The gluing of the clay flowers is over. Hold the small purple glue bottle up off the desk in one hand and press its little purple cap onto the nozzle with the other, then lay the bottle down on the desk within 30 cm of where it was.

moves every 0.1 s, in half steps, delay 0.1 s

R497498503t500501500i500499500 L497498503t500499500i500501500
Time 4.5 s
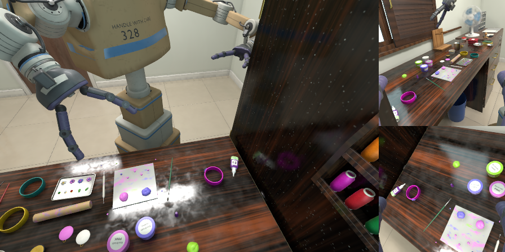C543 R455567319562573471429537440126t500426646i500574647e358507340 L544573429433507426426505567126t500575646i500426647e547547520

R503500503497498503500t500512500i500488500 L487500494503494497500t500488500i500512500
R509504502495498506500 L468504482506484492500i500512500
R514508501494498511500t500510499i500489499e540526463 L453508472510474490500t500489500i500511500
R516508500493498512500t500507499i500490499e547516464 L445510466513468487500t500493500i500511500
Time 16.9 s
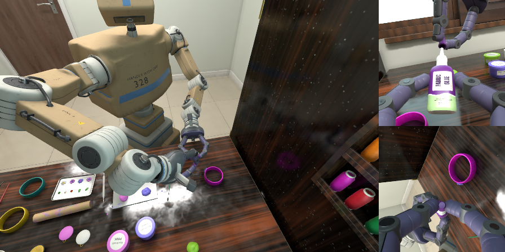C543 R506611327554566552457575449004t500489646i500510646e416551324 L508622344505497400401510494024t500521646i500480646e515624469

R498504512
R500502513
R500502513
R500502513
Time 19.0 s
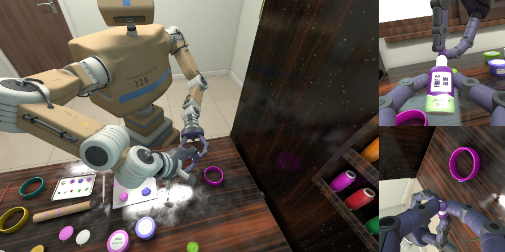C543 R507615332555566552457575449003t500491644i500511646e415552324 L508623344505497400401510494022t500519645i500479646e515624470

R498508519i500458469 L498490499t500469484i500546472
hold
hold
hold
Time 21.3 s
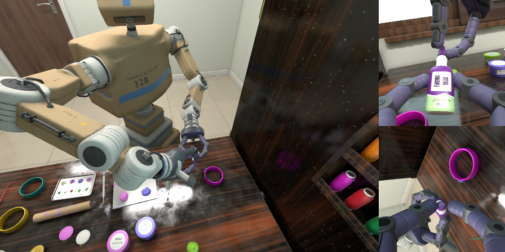C543 R506614331554566552457575449013t500486644i500515646e415552324 L508622344505497400401510494022t500519645i500480646e515624469

R492480481t500489501 L500502513503500500500
R490474474 L499504517507500501500
R482462465 L501506518522500505500
R473454460 L501508521537502509500
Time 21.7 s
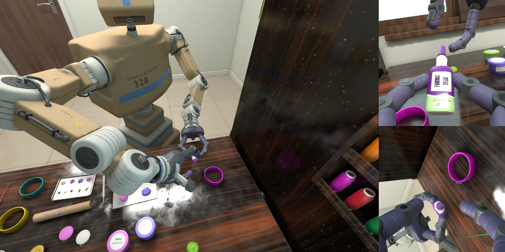C543 R505610326554566552457575450043t500470646i500529647e415551324 L508623346506499400401510494022t500519645i500480646e516625471

R475460470t500499500 L500510523544502510500
R482472481 L500512526545502508500
R492486491 L503516528545502508500
R497494500 L503522528543500507500e509466473
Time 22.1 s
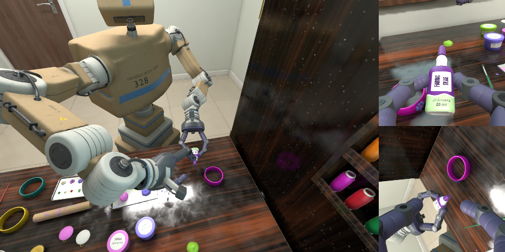C543 R501603319554566552458575449044t500469646i500530647e414548325 L508627350504525403400505497022t500519645i500480646e522620471

L501542521530500504500e499482482
L500562513517500504500e493504497
L499560507509502502500e492512504
L499546504e493512505
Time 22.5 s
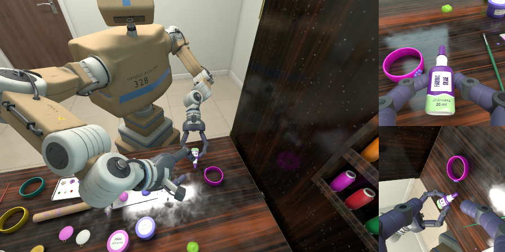C543 R500602318554566552457575449044t500469646i500530647e414548325 L508637355502550414400500498022t500519645i500480646e523617469

L499526504e495508503
L497512503e497502500
L499504502
hold
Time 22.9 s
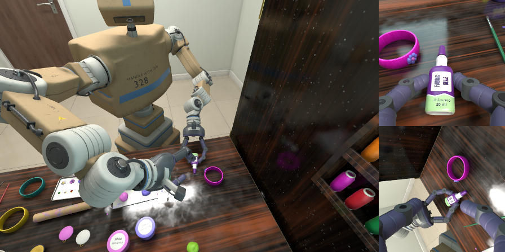C543 R500602318554566552457575449044t500469646i500530647e414548325 L508644355501552414400500499022t500519645i500480646e522619470

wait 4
R499496504
hold
hold
Lt500476489i500537480
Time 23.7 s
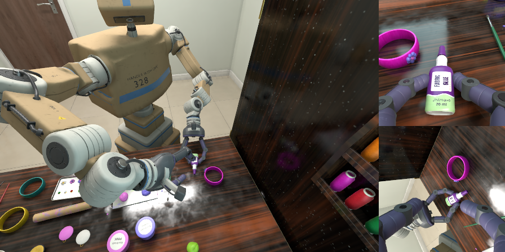C543 R500602318554566552457575449044t500469646i500530647e414548325 L508645355501552414400500499023t500519645i500479646e522619470

Lt500492497i500514495
Lt500501500i500499500
Lt500503500i500497500
Lt500503500i500497500
hold
L499496504t500505500i500495500
L501492508t500512500i500488500
